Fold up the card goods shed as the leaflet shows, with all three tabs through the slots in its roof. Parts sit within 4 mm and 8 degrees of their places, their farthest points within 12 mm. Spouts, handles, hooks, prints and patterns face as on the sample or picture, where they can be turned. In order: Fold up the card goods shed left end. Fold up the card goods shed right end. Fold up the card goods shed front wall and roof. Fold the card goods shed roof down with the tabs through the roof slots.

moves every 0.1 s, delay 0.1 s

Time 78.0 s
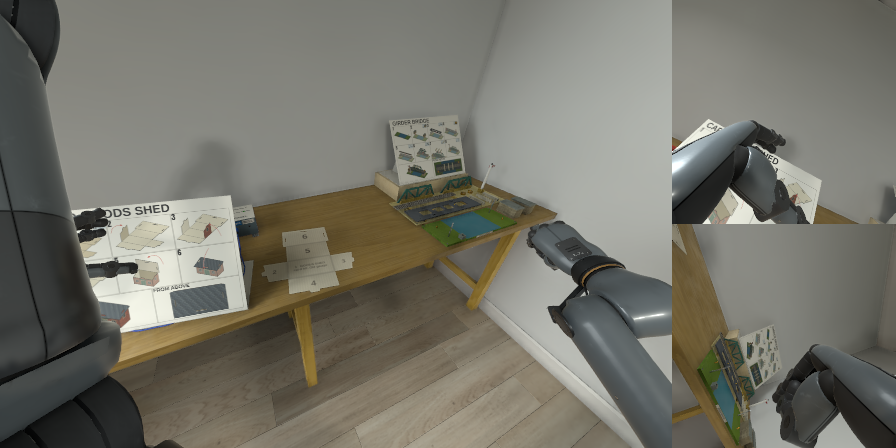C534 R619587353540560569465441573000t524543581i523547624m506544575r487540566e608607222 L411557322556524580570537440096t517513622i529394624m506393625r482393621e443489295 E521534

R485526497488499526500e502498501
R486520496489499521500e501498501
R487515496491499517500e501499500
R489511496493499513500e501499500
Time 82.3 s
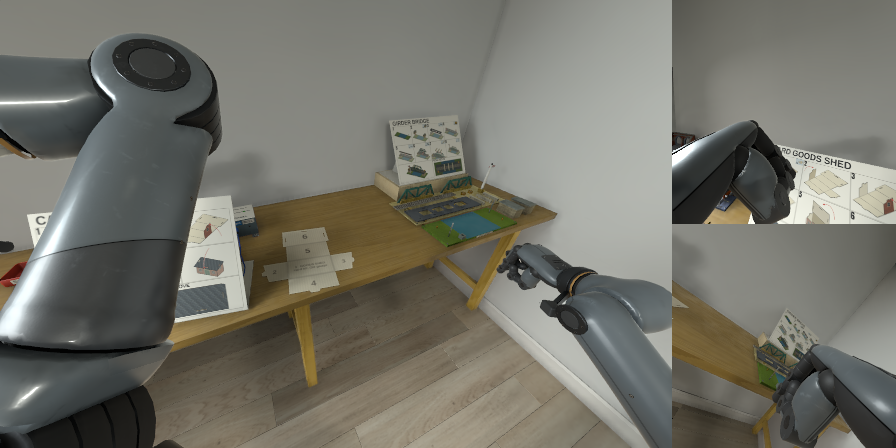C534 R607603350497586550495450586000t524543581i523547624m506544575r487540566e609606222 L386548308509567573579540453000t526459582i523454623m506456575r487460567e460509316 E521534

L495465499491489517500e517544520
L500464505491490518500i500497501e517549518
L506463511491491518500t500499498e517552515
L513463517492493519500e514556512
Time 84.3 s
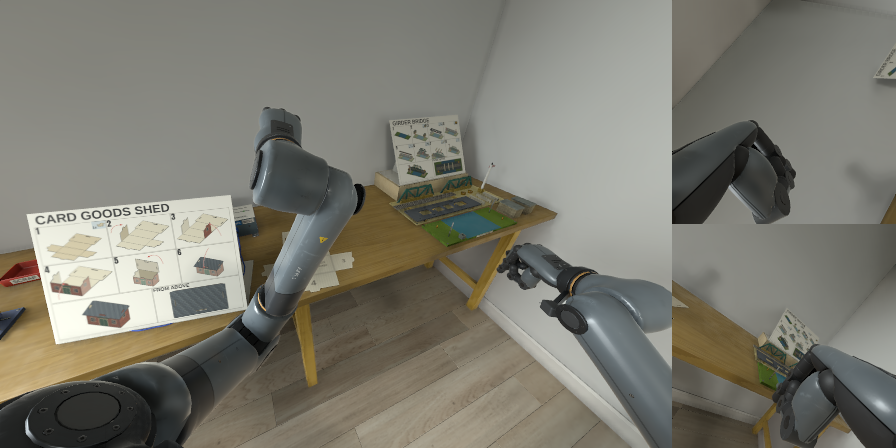C534 R607603350497586550495450586000t524543581i523547624m506544575r487540566e609606222 L478534366464555575490578438000t526458581i523454623m506456575r487460567e459607308 E521534

L614515502500531496500e495480518
L604524497498528497500e495478518
L589533494495524498500e493478517
L575542494492521498500e493479515
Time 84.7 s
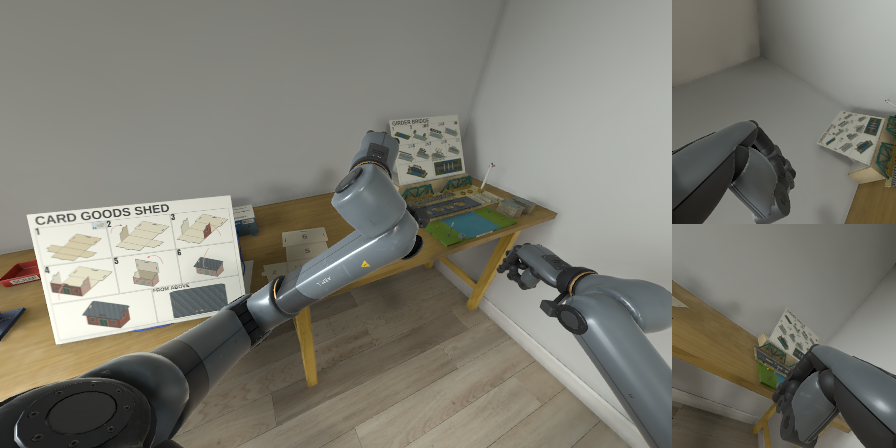C534 R607603350497586550495450586000t524543581i523547624m506544575r487540566e608606222 L527543368503558582467578446000t526458581i523454623m506456575r487460567e456600315 E521534

L562547495490517498500e493480513
L549550497489513499500e493481512
L536551500488510500500e493481511
L526549503487507500500e493482509
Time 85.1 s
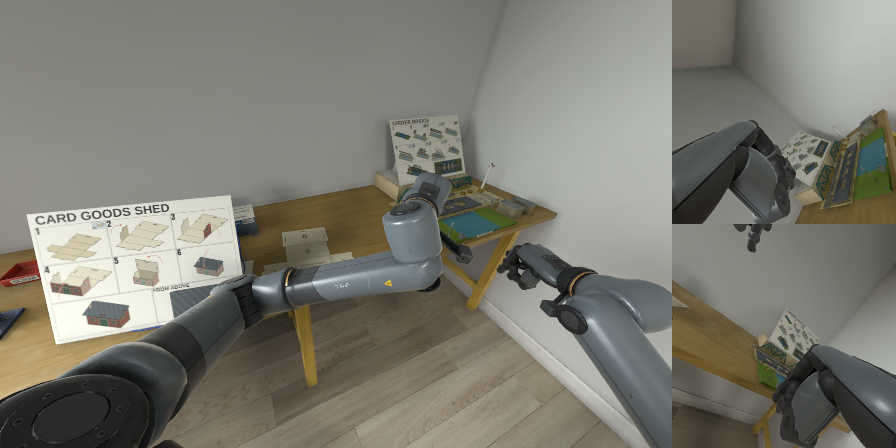C534 R607603350497586550495450586000t524543581i523547624m506544575r487540566e608606222 L557564365523568569455571445000t526458581i523454623m506456575r487460567e455591320 E521534

L517545506488504499500e493483508
L510541508489502499500e493485507
L505537509490501500500e494487506
L501531509491500500500e495488505
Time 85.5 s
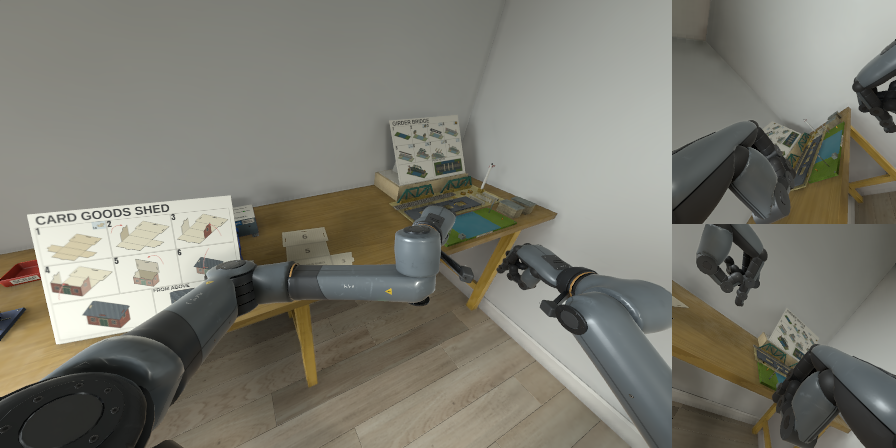C534 R607603350497586550495450586000t524543581i523547624m506544575r487540566e609606222 L566586367528579554452560436000t526458581i523454623m506456575r487460567e452585324 E521534

L499526508492499500500e496490504
L497522507494499500500e497492503
L497516505495499500500e497494502
L498511504497499500500e498495502
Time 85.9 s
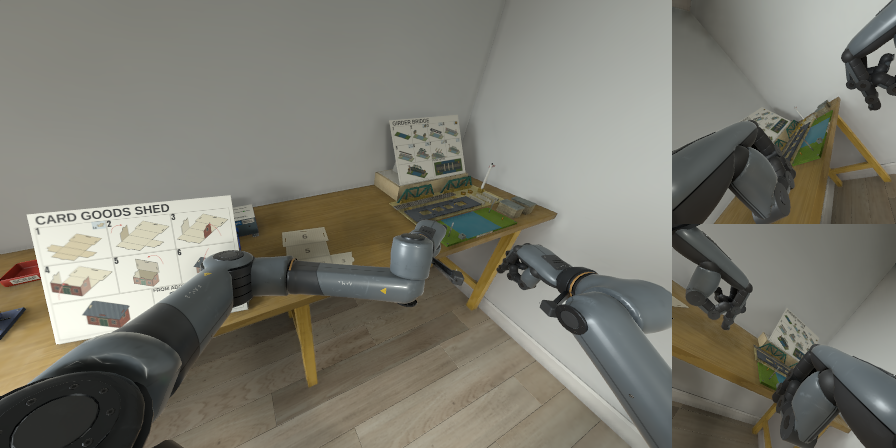C534 R607603350497586550495450586000t524543581i523547624m506544575r487540566e609606222 L566599370527585545452552429000t526458581i523454623m506456575r487460567e451581325 E521534

L499505502498499500500
hold
L500499500500500500500
hold
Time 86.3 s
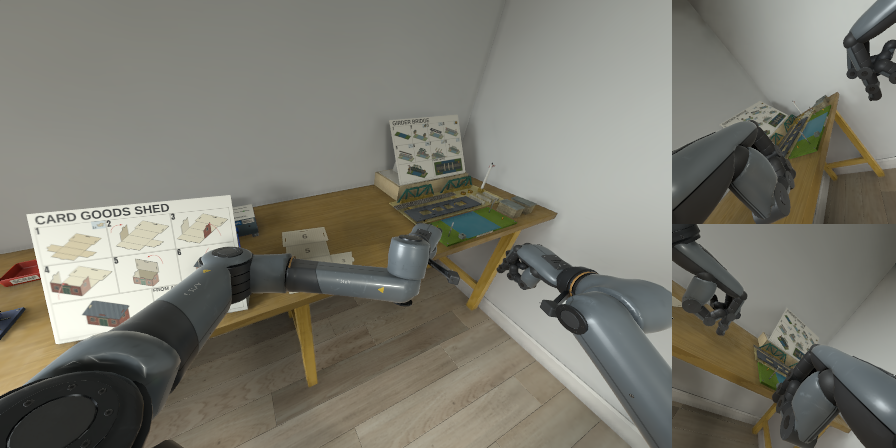C534 R607603350497586550495450586000t524543581i523547624m506544575r487540566e609606222 L565602371527587542453550427000t526458581i523454623m506456575r487460567e450579326 E521534

hold
B501500502
B509500511
B521501528
R500502504 L499502503 B534501546
